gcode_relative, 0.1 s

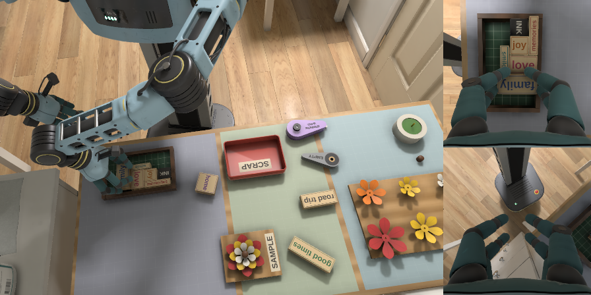R 289 -193 93, -37 21 -91, 49 87 0, 26, tips 19 -21 131, 19 21 131, -19 21 131, -19 -21 131. L 433 -20 52, -11 39 -91, 97 25 -1, 20, tips 19 18 130, 19 -18 129, -19 -41 131, -19 42 131. Base. Camera 703 312 825, -43 -9 -90, -12 99 -5

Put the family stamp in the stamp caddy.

T1 G91 G1 X0.0 Y0.0 Z0.0 A0.0 B0.0 C0.0 S25.8
T2 G91 G1 X0.3 Y0.1 Z-2.5 A0.0 B0.0 C0.0 S20.2
